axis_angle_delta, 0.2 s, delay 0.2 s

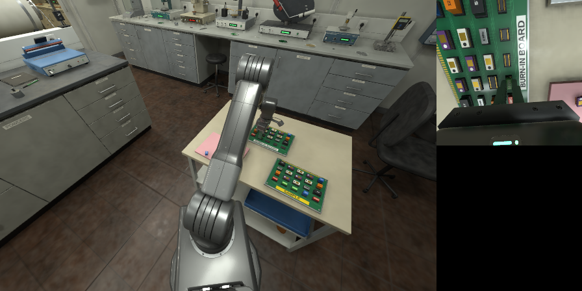R 580 -338 42, 0 0 -100, -79 61 0, 11. Base. Camera -90 -9 737, 66 -6 -75, -9 -100 0

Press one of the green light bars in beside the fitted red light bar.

position: -0.1 0.0 -1.8; gripper: 0.0
base: 0.0 0.0 0.0
